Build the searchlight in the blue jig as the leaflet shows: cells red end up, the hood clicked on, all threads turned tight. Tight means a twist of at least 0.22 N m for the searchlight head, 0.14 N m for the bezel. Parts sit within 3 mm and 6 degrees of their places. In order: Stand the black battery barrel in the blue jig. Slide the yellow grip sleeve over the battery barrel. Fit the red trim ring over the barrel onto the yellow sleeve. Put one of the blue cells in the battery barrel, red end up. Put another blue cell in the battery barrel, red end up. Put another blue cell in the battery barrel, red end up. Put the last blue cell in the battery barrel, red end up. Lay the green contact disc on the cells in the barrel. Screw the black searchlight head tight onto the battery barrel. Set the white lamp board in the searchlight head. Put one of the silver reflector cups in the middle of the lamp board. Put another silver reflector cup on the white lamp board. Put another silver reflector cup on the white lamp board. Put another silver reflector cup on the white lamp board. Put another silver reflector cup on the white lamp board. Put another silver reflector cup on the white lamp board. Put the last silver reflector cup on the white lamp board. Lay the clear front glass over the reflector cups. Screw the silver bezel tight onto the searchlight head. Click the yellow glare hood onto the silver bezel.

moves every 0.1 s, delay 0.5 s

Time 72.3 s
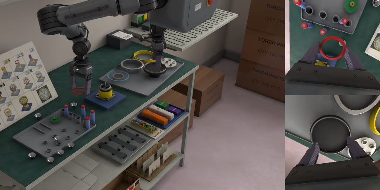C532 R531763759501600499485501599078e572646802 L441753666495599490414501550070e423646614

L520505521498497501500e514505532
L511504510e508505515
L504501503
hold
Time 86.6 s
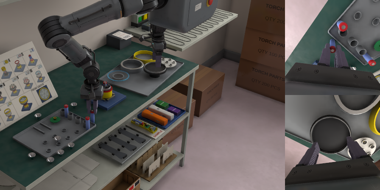C532 R531763759501600499485501599078e572646802 L455768642500600500400500507017e429649591

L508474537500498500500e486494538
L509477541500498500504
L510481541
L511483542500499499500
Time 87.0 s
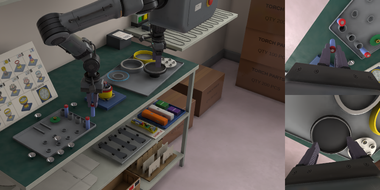C532 R531763759501600499485501599078e572646802 L455759645500600500400500507017e428645589

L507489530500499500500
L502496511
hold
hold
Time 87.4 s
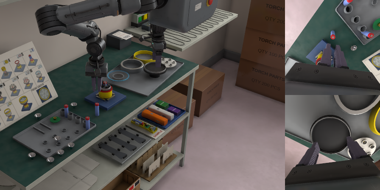C532 R531763759501600499485501599078e572646802 L459747661500600501400500504013e424643604

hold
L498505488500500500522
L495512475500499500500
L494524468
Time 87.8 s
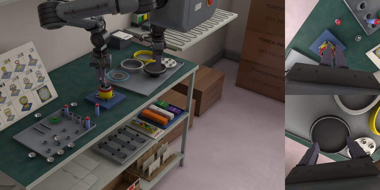C532 R531763759501600499485501599078e572646802 L462744671500600500400500503012e422643617

L494533470500498500500
L496533478
L497528488500499500500
L499516496e502505500
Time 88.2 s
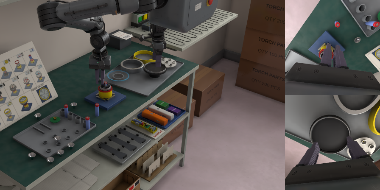C532 R531763759501600499485501599078e572646802 L461746666500600500400500502012e423644611

hold
hold
L500500500
hold
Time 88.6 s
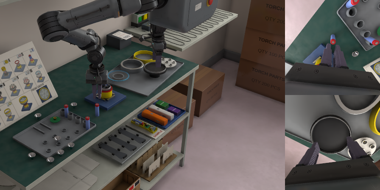C532 R531763759501600499485501599078e572646802 L459758656500600500400500501012e425648602

hold
L500508500500500500496
L500516501
L500517501
L500514500
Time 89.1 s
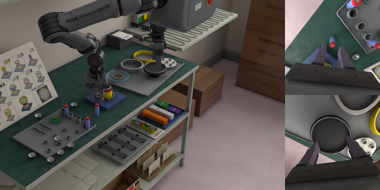C532 R531763759501600499485501599078e572646802 L459761656500600500400500500034e426650602

L500508499
hold
hold
L500500501500500500484
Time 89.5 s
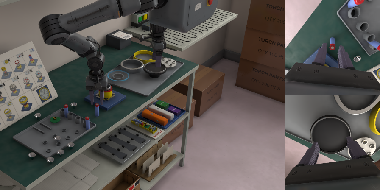C532 R531763759501600499485501599078e572646802 L459765656500600500400500500030e426652603

hold
L500500500
hold
hold
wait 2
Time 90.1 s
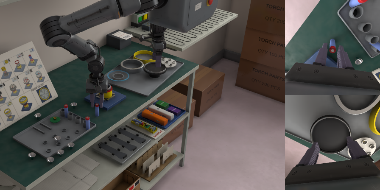C532 R531763759501600499485501599078e572646802 L459768656500600500400500500030e427654604

hold
L500489500500500500496
L500477502
L501468511e493485507
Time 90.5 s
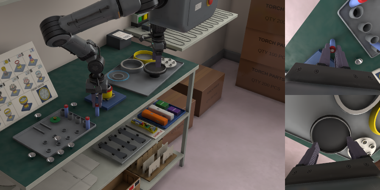C532 R531763759501600499485501599078e572646802 L459768656500600500400500500017e427654604

L505463523e491486521
L508463535e491489534
L509468542e492491544
L510472547e495492550
L510477547e499494550
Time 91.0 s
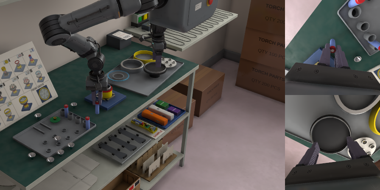C532 R531763759501600499485501599078e572646802 L459763656500600500400500500017e426651603

L509486540e502497542
L507494530e504500531
L504498516
hold
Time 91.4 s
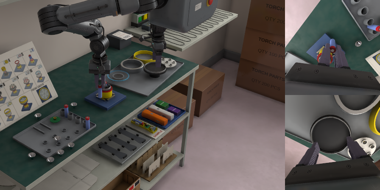C532 R531763759501600499485501599078e572646802 L462748670500600500400500500017e423646616

hold
hold
L500509500
L499518500
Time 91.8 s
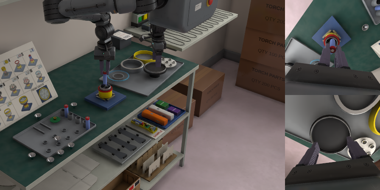C532 R531762759501600499485501599078e572646802 L466741687500600500400500500017e424645635

L500519500
L500515500
L500513500
L500514500
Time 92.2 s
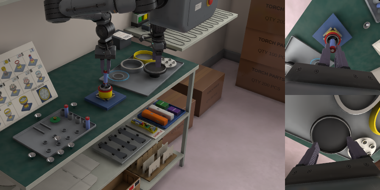C532 R531763759501600499485501599078e572646802 L466741688500600500400500500017e424645636

L500519500
L500523500
L500521500
L500516500e503507502
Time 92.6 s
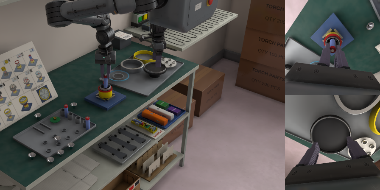C532 R531763759501600499485501599078e572646802 L466749689500600500400500500017e426650636

L500508500e501502502
Le500499501
L500501500
hold
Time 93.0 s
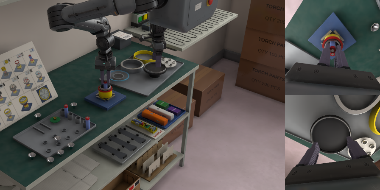C532 R531763759501600499485501599078e572646802 L466757689500600500400500500017e427654636

L500501500500500500510
L500501500500500500505
hold
hold
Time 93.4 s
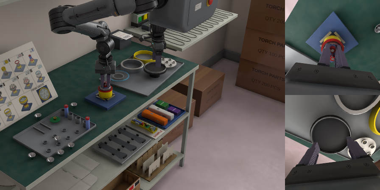C532 R531763759501600499485501599078e572646802 L466761689500600500400500500017e428655636

hold
hold
hold
hold
L500483500
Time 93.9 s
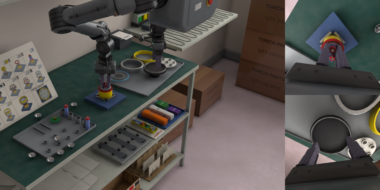C532 R531763759501600499485501599078e572646802 L466761689500600500400500500022e428655636

L498467498500501500500
L487465489500505500500
L476471478500510500512
L468480470500513500500e490475461
L463490466500514500500e494479456
L462498465500513500500e498484454
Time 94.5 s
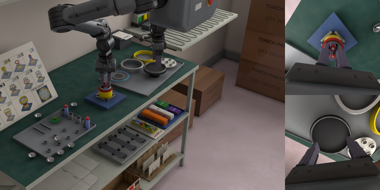C532 R531763759501600499485501599078e572646802 L466754688500600500400500501022e426652635

L462503464500513500500e502488455
L462507464500513500500e505491460
L463511466500513500500e506493466
L465519467500513500500
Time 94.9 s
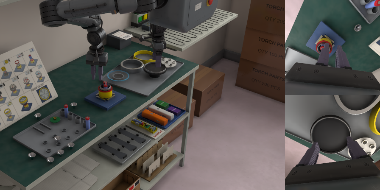C532 R531763759501600499485501599078e572646802 L453745677500600500402500519022e422642619

L468525470500513500500
L478526479500511501500
L488524490500508501500
L496515496
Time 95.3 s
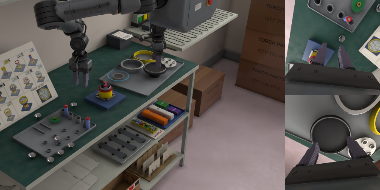C532 R531763759501600499485501599078e572646802 L438747663500600500406500535034e422638605

L499505499500502500500
hold
hold
hold
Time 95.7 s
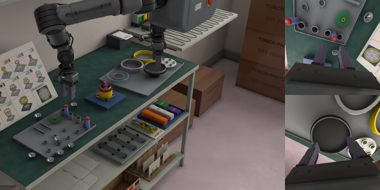C532 R531763759501600499485501599078e572646802 L426757653500600500414500551034e425639596

hold
L500508501500499500496
L499515502
L500517502
L500514500
L500508500500500501500
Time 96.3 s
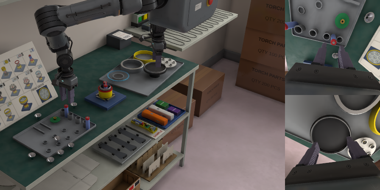C532 R531763759501600499485501599078e572646802 L425760652500600500416500554034e425641596

hold
L500500500
L500500499500500500484
hold
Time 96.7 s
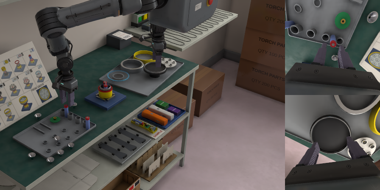C532 R531763759501600499485501599078e572646802 L425765653500600500415500553030e425644599

L500500500
hold
L500500500500500500496
hold
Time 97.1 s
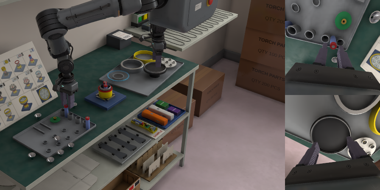C532 R531763759501600499485501599078e572646802 L425767653499600500415500553030e425645599

hold
L500483500e498488496
L501466501500501500500
L502455502500507500500
L507451506499513499500
L515453514499516499500
L523458522500517500500e495482511
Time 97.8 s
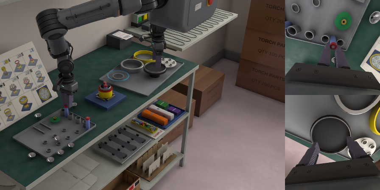C532 R531763759501600499485501599078e572646802 L425765653499600500415499553017e425643599

L531468528500517500500e492487522
L536477533500517500500e490491534
L539486535500517499500
L540493537500517499500
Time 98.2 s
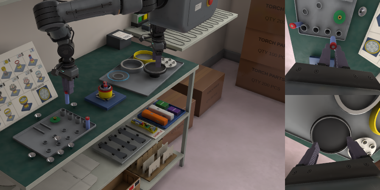C532 R531763759501600499485501599078e572646802 L429744656500600500425500566017e424633594

L541501537499517500500
L541505537500517500500
L540510536500516500500e505510558
L538513534500516500500
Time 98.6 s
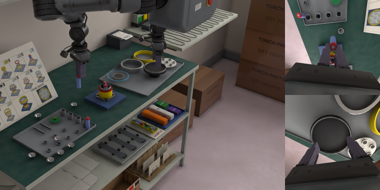C532 R531763759501600499485501599078e572646802 L444733669500600501445499583017e421629608

L530516527500514500500
L521516519501510499500
L510510509501505499500
hold
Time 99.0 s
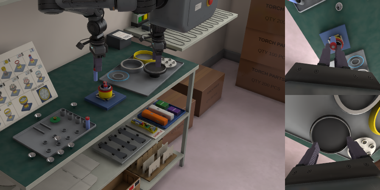C532 R531763759501600499485501599078e572646802 L462735684500600500468500595017e422633633

L500500500
hold
L500501499
L500509499500500501500
